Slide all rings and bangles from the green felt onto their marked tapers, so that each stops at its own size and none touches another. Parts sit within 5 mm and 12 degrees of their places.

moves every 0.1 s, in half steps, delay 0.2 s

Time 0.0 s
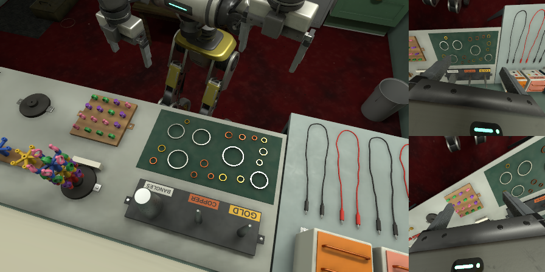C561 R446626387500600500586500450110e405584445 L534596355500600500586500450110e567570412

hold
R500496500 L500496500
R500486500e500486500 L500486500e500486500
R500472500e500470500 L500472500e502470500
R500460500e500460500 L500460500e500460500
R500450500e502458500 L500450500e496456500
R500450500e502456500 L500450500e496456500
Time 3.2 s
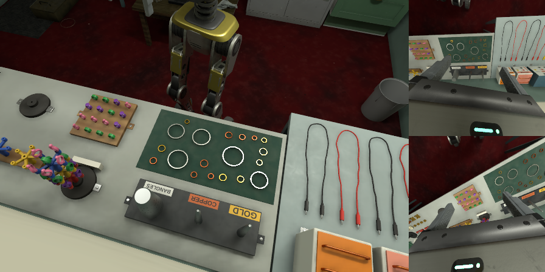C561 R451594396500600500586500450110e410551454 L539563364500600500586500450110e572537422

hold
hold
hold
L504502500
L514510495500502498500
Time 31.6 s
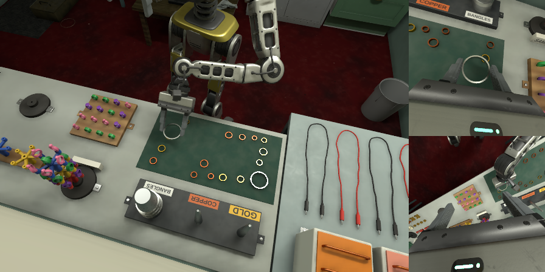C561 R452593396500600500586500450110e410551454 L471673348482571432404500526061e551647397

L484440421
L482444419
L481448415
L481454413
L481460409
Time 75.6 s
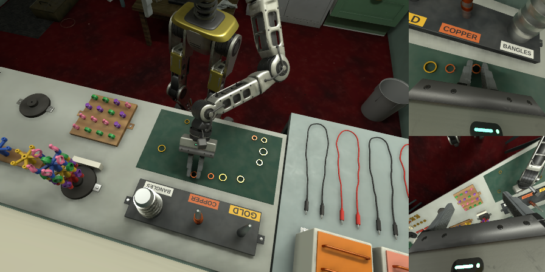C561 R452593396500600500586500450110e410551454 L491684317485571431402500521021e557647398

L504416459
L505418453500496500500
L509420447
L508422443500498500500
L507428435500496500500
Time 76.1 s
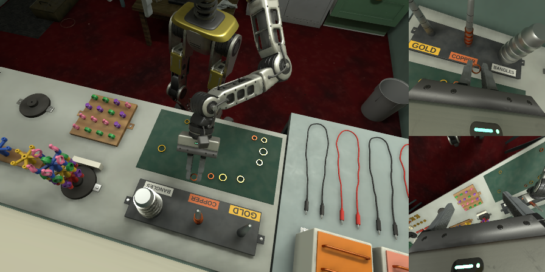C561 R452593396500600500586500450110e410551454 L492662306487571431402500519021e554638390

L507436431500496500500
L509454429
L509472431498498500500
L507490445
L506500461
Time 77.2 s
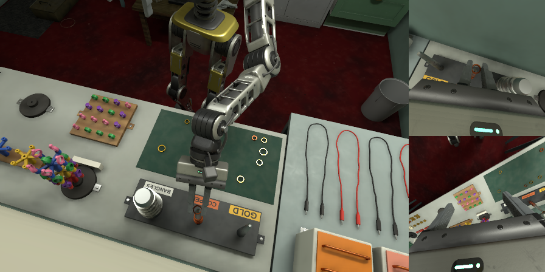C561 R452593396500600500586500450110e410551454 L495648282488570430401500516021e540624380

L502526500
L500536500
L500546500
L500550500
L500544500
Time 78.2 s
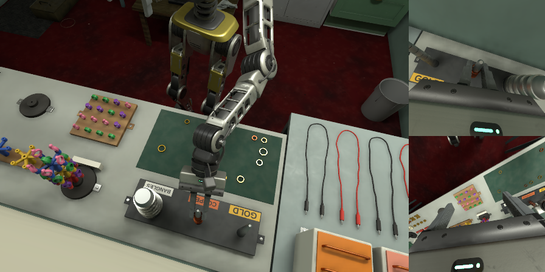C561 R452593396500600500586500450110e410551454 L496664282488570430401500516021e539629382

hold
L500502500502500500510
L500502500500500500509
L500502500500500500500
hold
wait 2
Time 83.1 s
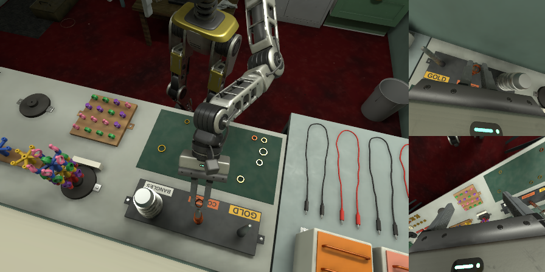C561 R452593396500600500586500450110e410551454 L496647283488571431401500516019e540624380

hold
L500506500
L500514498
L500528500
L500540500
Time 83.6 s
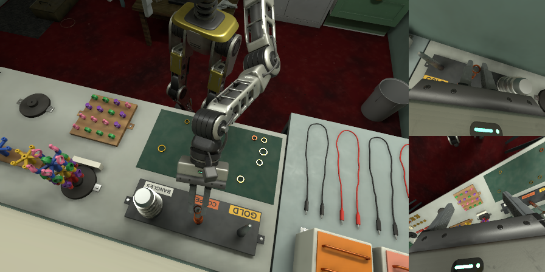C561 R452593396500600500586500450110e410551454 L495648282488571430401500516019e540624380

L500544500
L500542500
L500530500
L500520500
L500510500
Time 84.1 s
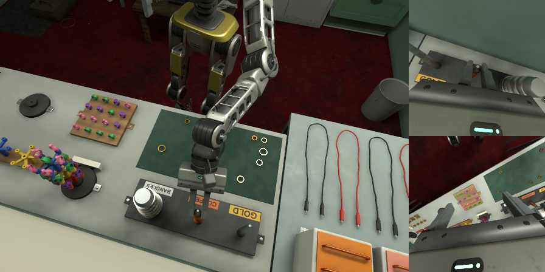C561 R452593396500600500586500450110e410551454 L496659281489571430401500516019e539628381

hold
hold
L500500500500500500510
L500500500500500500508
hold
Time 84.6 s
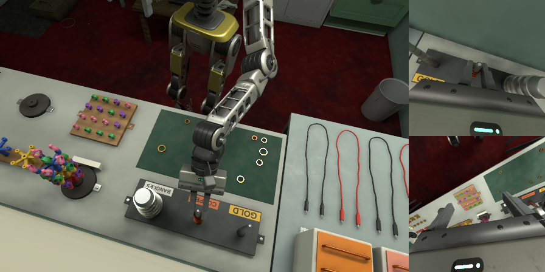C561 R452593396500600500586500450110e410551454 L496660282489571430401500516028e539628381

hold
L503500512
L509502533
L524506556500494500500
L540512574500486500500e568542535
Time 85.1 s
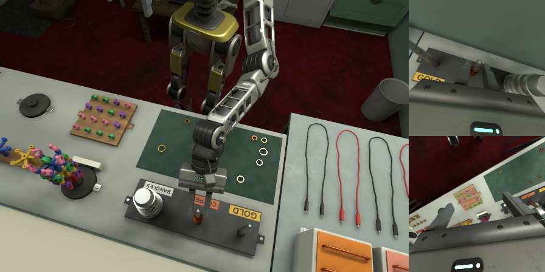C561 R451593396500600500586500450110e410551454 L496661285489571430401500516027e543631383

L551516585500482500500e571540543
L559520586500478500500
L563522586502476500500
L563526586502476500500
L565526584500474500500
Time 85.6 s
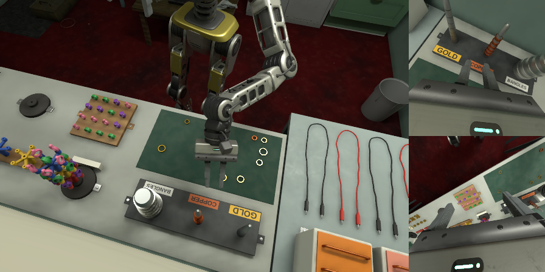C561 R452593396500600500586500450110e410551454 L510665307501571429400500499027e563639394

L565526584500474500500
L565526584502476500500
L567528582502476500500e555500547
L567530582500474500500e551498549
L567532582500474500500e549492547
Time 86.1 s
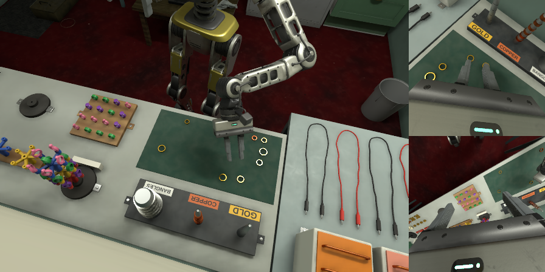C561 R452593396500600500586500450110e410551454 L528672331516571431403500477027e580640407

L564534578500476500500e545486546
L560536572502478498500e538486542
L548534557502482498500e528492535
L532532539500488500500
L518522522500494500500
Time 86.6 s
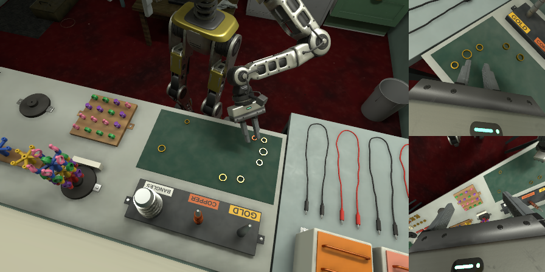C561 R452593396500600500586500450110e410551454 L543681351530571436409500458027e591637419

hold
hold
L500502500
L500502500
L500508500
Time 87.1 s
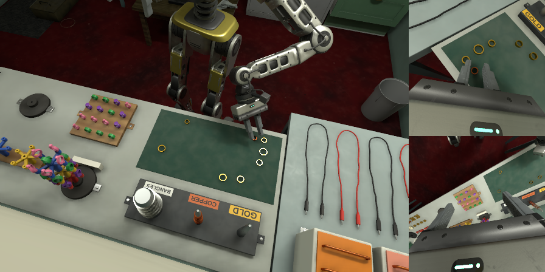C561 R452593396500600500586500450110e410551454 L546684353532571437411500455027e592637421

L500518500
L500522500
L500518500
L500514500
hold
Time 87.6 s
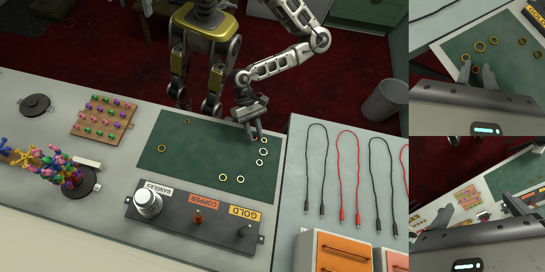C561 R452593396500600500586500450110e410551454 L546688353532571437411500455027e592638421

hold
L500500500500498500473
hold
L500500498500500500500
hold
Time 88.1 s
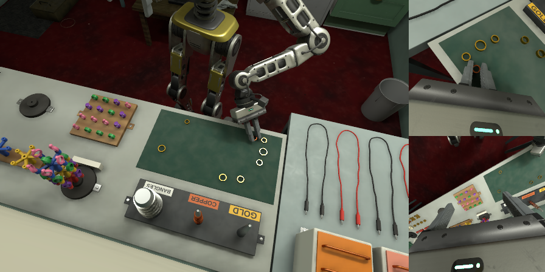C561 R452593396500600500586500450110e410551454 L546689353532571437411500455017e591639422

L500498498
L493482491500502500500
L486462479500506500500
L472448461500512500500
L460444444500516500500
L453444432500518500500
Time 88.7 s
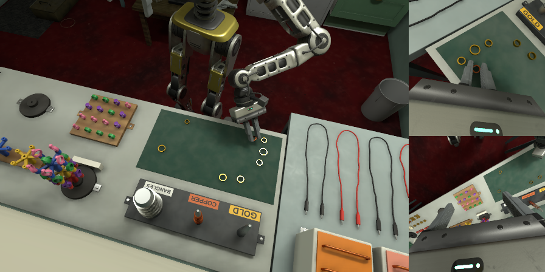C561 R452593396500600500586500450110e410551454 L542681349529571435409500459017e590638418

L449446429500520502500
L448450427500520502500
L448452425500522500500
L446454423500522500500e449504455
L444454423498522500500e445502455
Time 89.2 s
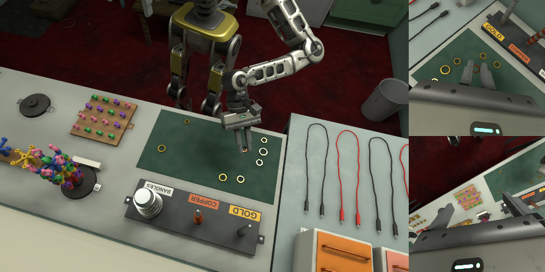C561 R452593396500600500586500450110e410551454 L529667329517571432403500477017e580638405

L444458425498522500500e445496455
L446458423498522500500
L446460423500522502500
L444462421500522502500
L444466421498522500500
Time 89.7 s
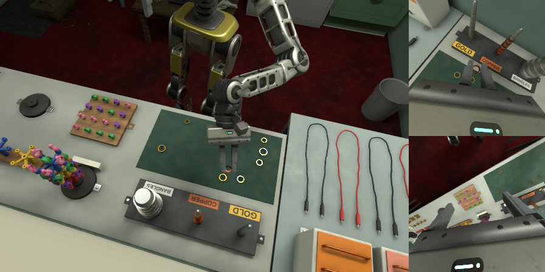C561 R452593396500600500586500450110e410551454 L514655307502571430400500497017e565636392

L444468421498520500500
L448474425500518500500
L453484432500514500500
L463496448
L474504464498502500500
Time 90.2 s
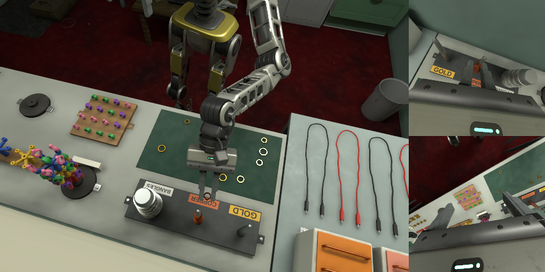C561 R452593396500600500586500450110e410551454 L499647287489571430401500515017e545627381

L488506483
hold
hold
L500502500
hold
hold
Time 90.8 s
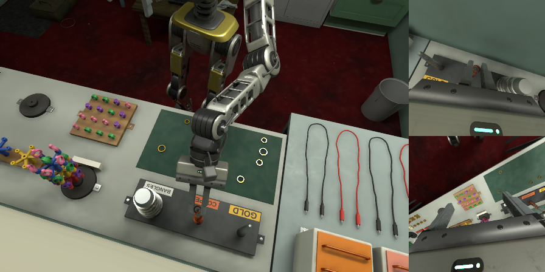C561 R452593396500600500586500450110e410551454 L495647282489570430401500516017e540624380

L502506500
L502512500
L502522500
L500528500
L500530500
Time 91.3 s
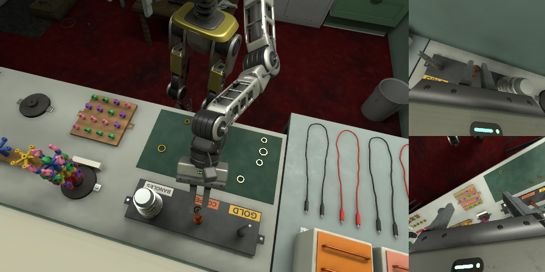C561 R452593396500600500586500450110e410551454 L496649282489570430401500516017e540625380

L500526500
L500518500
L500512500
hold
hold
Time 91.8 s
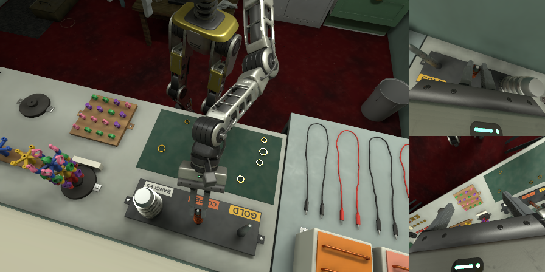C561 R452593396500600500586500450110e410551454 L496656282489570430401500516017e539627381

hold
L500500500500500500510
L500500500500500500509
hold
hold
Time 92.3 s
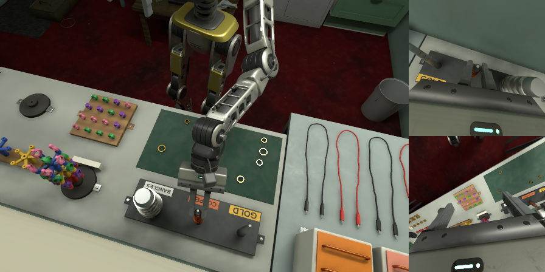C561 R452593396500600500586500450110e410551454 L496656282489571430401500516027e539627381

L503502512
L509502531
L523506550500496500500
L543514566500486500500e564540532
L560522572502480500511e568538539
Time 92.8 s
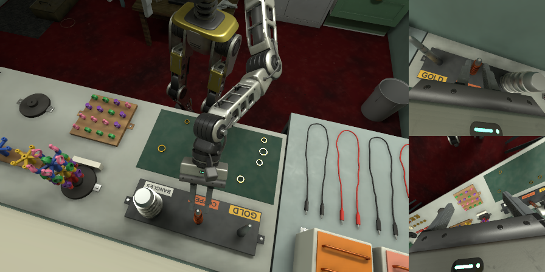C561 R452593396500600500586500450110e410551454 L498657288490570430401500515026e546631383

L568526572502476500500
L571528569500474500500
L573530569500472500500
L575530567500472500500
L575532567500474500500
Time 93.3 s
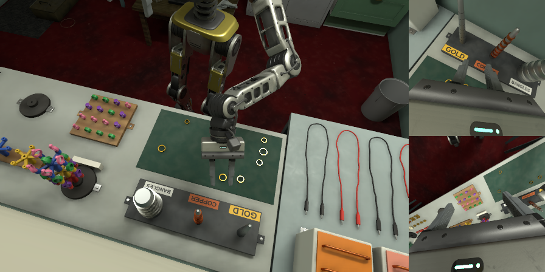C561 R452593396500600500586500450110e410551454 L516664308505571429400500493037e565639395

L575532567500474500500
L575534565502472500500e551504545
L575536565502472500500
L575538565500474500500
L571538561500476500500
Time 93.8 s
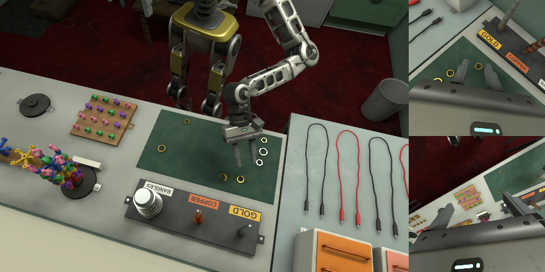C561 R452593396500600500586500450110e410551454 L536673326522571433405500468037e581639407

L564538554502476500500
L551536543502480500500
L535532529500488498500
L520522514500494498500
L507510505
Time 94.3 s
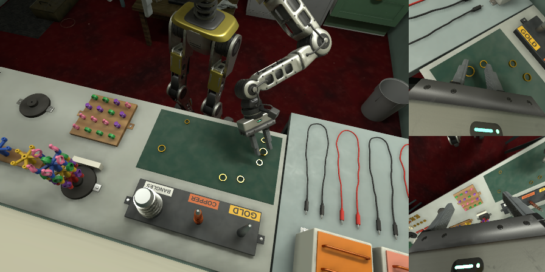C561 R452593396500600500586500450110e410551454 L551682339534571438413500451037e590636416

hold
L500500500
hold
L500506500
L500518500
L500524500
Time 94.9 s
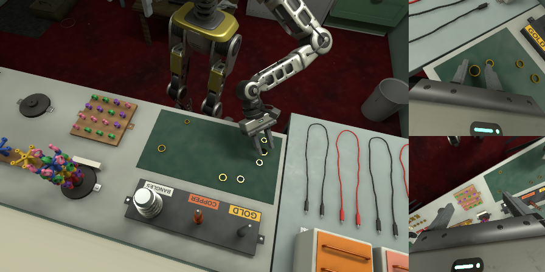C561 R452593396500600500586500450110e410551454 L552684340535571439413500450037e590636417

L500520500
L500512500
L500506500
hold
hold
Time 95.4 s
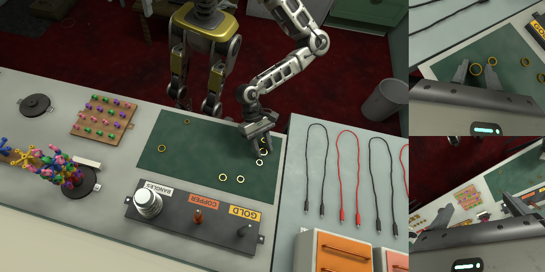C561 R452593396500600500586500450110e410551454 L552689340535571439413500451037e589638417

L500500500500500500463
hold
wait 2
L500498500
L497480492
L492460483500504500500
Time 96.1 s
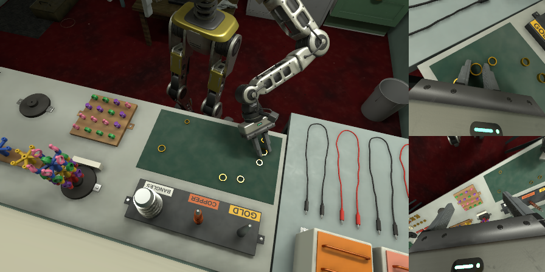C561 R452593396500600500586500450110e410551454 L552689340535571439413500451027e589638417

L486444463500508500500e496490478
L480434446500510500500
L475432434500512500500
L473434428500516500500
L470438425500516500500
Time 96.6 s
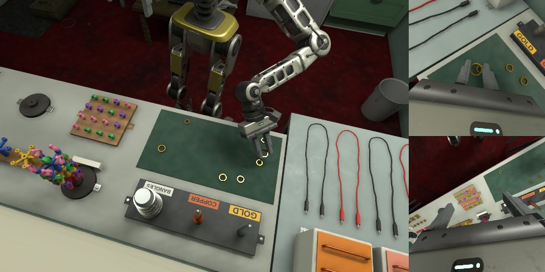C561 R452593396500600500586500450110e410551454 L549675330531571437410500456027e587635410

L470442423500516500500
L470446421498518500500
L470448419498518502500
L467450417500518502500
L465454415500518500500
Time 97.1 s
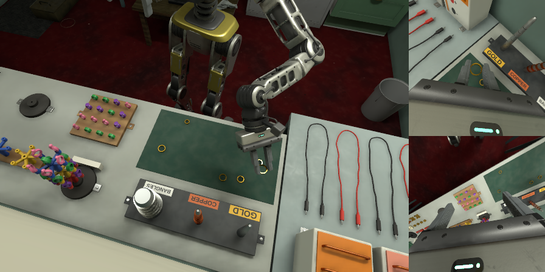C561 R452593396500600500586500450110e410551454 L541659309521571433404500470027e576633397

L467460413498518500500
L467466411498518500500
L467478415498514500500
L470490423498510500500
L478500442
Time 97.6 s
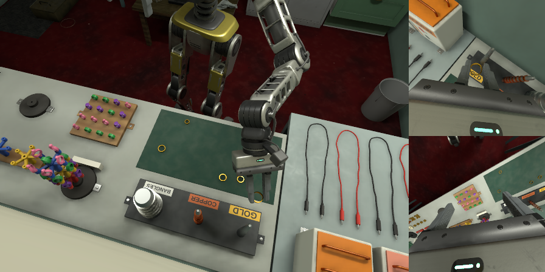C561 R452593396500600500586500450110e410551454 L532648285509571430401500487027e558626384

L484504459
L492506481
L497504494
hold
hold
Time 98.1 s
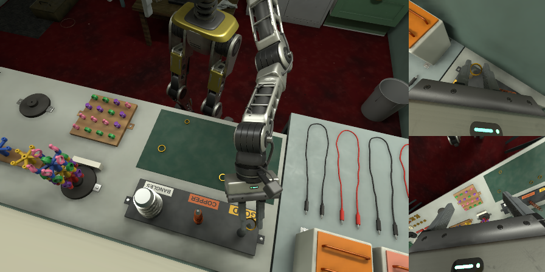C561 R451593396500600500586500450110e410551454 L527647273507571430401500490027e547621379

L500506500
L502514498
L502526498
L500538500
L500554500
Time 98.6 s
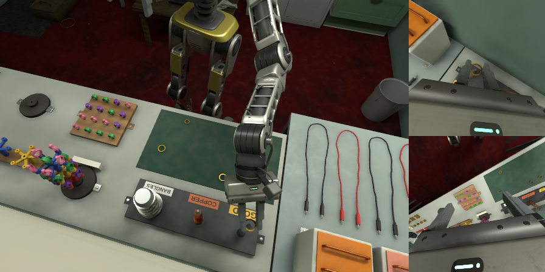C561 R452593396500600500586500450110e410551454 L528650273507570429401500490027e547621379

L500564500
L500570500
L500570500
L500564500
L500556502
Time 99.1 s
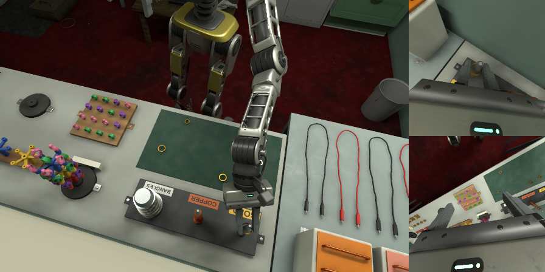C561 R452593396500600500586500450110e410551454 L528666273507571430401500490027e544626381

L498544500
L500536500
L500524500
L500516500
L500506500
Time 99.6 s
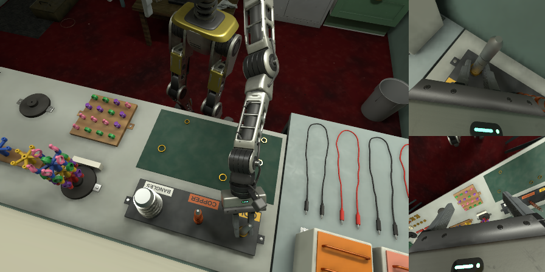C561 R452593396500600500586500450110e410551454 L527679273507571429401500490027e539627381

hold
hold
L500500500500500500510
L500500500500500500509
hold
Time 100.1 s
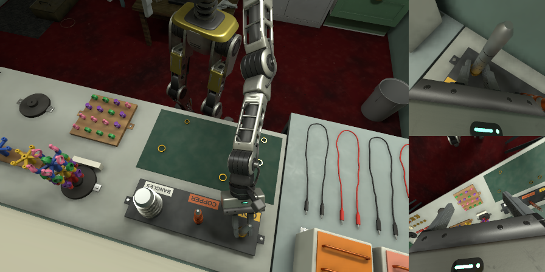C561 R452593396500600500586500450110e410551454 L527680273507570429401500490027e538627381

hold
L497500510
L493500531
L481500552
L460498566500502500500
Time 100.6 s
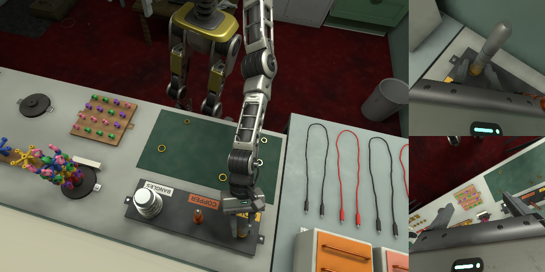C561 R451593396500600500586500450110e410551454 L527680275507571429401500490036e543631383

L443498574500504500500e536542535
L433498575500506500500e519538532
L429498574502506500500
L427498572502506500500
L425500570500506500500
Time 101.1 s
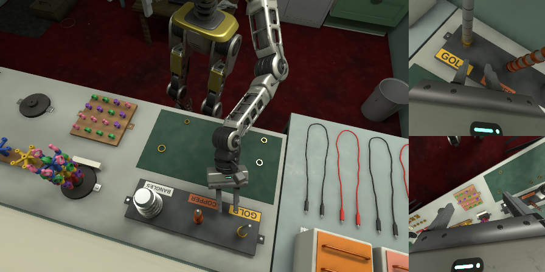C561 R452593396500600500586500450110e410551454 L514680294505570429400500493036e553642392

L425500570500504500500
L425500570500504500500
L427500570500506500500
L426502568500506500500
L424502568500506500500
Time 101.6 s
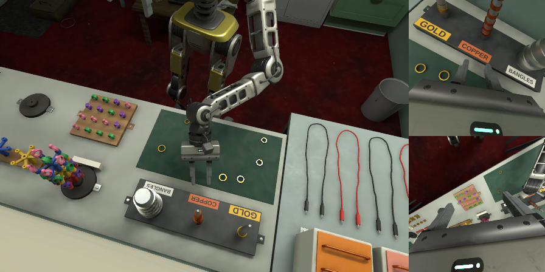C561 R452593396500600500586500450110e410551454 L493679313502570429400500498036e549648396

L424504568502506500500e457522516
L424504568502504500500e454522519
L428508566500504500500e454518519
L434510559500506500500e458516518
L447514548e465512516
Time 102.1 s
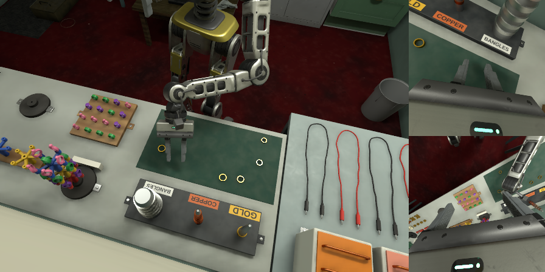C561 R452593396500600500586500450110e410551454 L473680332498571429400500503036e537654401

L463518532500502500500
L480514518
hold
hold
L500500498
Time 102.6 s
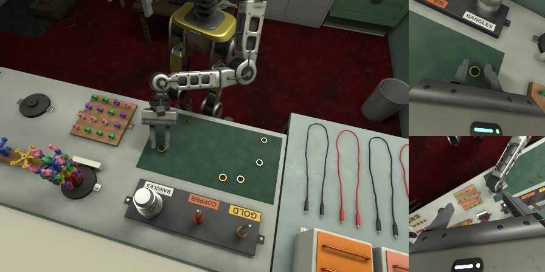C561 R452593396500600500586500450110e410551454 L462684342496571429400500505036e531656404

hold
L500506500
L502518500
L502524500
L502520500
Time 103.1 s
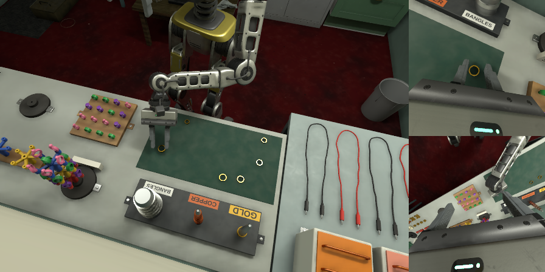C561 R452593396500600500586500450110e410551454 L462685342496571429400500505036e532656404

L500512502
L500506500
L500502500
hold
L500500500500500500464
